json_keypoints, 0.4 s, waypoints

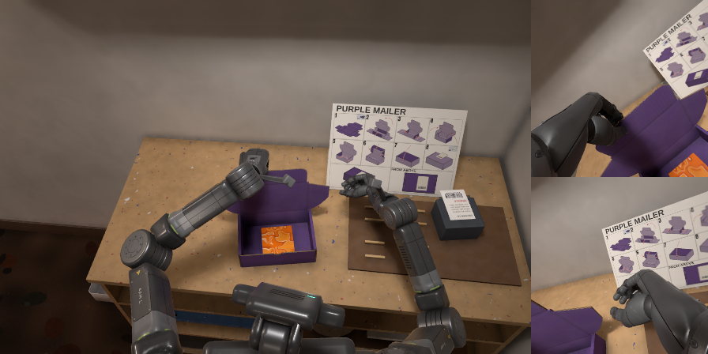R 612 -214 172, 33 75 -57, 91 -41 -1, 12, tips 15 34 125, 21 60 125, 4 61 125, -12 61 122, -28 62 109. L 597 30 276, 27 -3 -96, -95 13 -27, 0, tips 16 -41 124, 21 -55 126, 4 -54 125, -12 -50 122, -28 -51 109. Base. Camera -202 -14 1241, 63 3 -77, -1 -100 -5
{"right": {"points": [572.5, -303.6, 240.9, 597.6, -207.3, 172.1, 626.6, -220.2, 171.9], "thumb": [15.3, 33.5, 124.9], "index": [20.7, 60.0, 125.3], "middle": [4.1, 60.6, 125.1], "ring": [-12.4, 61.3, 121.9], "little": [-27.9, 62.4, 109.1]}, "left": {"points": [564.8, 33.3, 391.2, 587.9, 30.9, 273.1, 606.9, 28.2, 278.5], "thumb": [15.6, -41.1, 124.5], "index": [20.7, -55.2, 125.8], "middle": [4.3, -53.6, 124.5], "ring": [-12.2, -50.3, 122.3], "little": [-27.9, -51.3, 109.4]}, "base": [0.0, 0.0, 0.000]}

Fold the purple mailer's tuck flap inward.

{"right": {"points": [572.6, -303.5, 240.6, 597.5, -207.2, 171.7, 626.6, -220.1, 171.5], "thumb": [15.2, 33.6, 124.9], "index": [20.7, 59.9, 124.9], "middle": [4.2, 60.8, 124.7], "ring": [-12.4, 61.2, 121.9]}, "left": {"points": [516.2, 38.6, 366.2, 575.3, 30.1, 261.6, 591.6, 27.8, 272.9], "thumb": [16.5, -54.1, 120.4], "index": [20.2, -46.2, 122.3], "middle": [4.4, -52.1, 123.7], "ring": [-11.7, -47.2, 121.1], "little": [-27.8, -51.2, 109.4]}, "base": [0.1, 0.1, 0.000]}
